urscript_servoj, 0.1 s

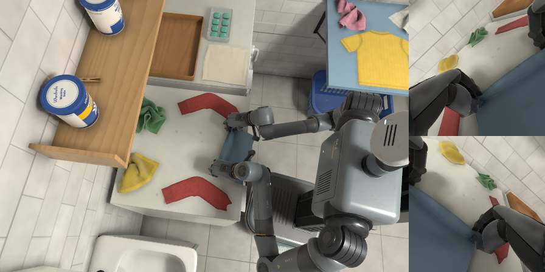R joints -11 20 -26 126 -7 -74 32, 473 -179 873, 1 0 -100, 100 -2 1, 3, tips 18 41 121, 25 61 125, 6 61 124, -13 55 121. L joints 22 32 -62 118 -2 -83 71, 480 24 873, 1 0 -100, -100 3 -1, 2, tips 18 -42 121, 25 -60 125, 6 -60 124, -13 -54 121. Torso joints 708. Base. Camera 469 305 2095, 10 -32 -94, -96 -28 0
servoj([-0.1895, 0.3412, -0.4624, 2.1977, -0.1211, -1.2971, 0.5597]) # right
rq_move(246) # right
set_thumb([0.018, 0.041, 0.121]) # right
set_index([0.025, 0.061, 0.125]) # right
set_middle([0.006, 0.061, 0.124]) # right
set_ring([-0.013, 0.055, 0.121]) # right
servoj([0.3758, 0.5602, -1.0789, 2.0548, -0.0420, -1.4551, 1.2374]) # left
rq_move(250) # left
set_thumb([0.018, -0.042, 0.121]) # left
set_index([0.025, -0.060, 0.125]) # left
set_middle([0.006, -0.060, 0.124]) # left
set_ring([-0.013, -0.054, 0.121]) # left
set_torso([0.708])
set_base([0.000, 0.000, 0.0000])

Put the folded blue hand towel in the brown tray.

servoj([-0.1762, 0.3406, -0.4563, 2.2201, -0.1105, -1.3330, 0.5523]) # right
rq_move(255) # right
set_thumb([0.020, 0.063, 0.111]) # right
set_index([0.024, 0.043, 0.117]) # right
set_middle([0.006, 0.051, 0.120]) # right
set_ring([-0.013, 0.056, 0.121]) # right
servoj([0.3836, 0.5591, -1.0651, 2.0777, -0.0254, -1.4850, 1.2244]) # left
rq_move(253) # left
set_thumb([0.021, -0.062, 0.111]) # left
set_index([0.024, -0.043, 0.118]) # left
set_middle([0.006, -0.051, 0.121]) # left
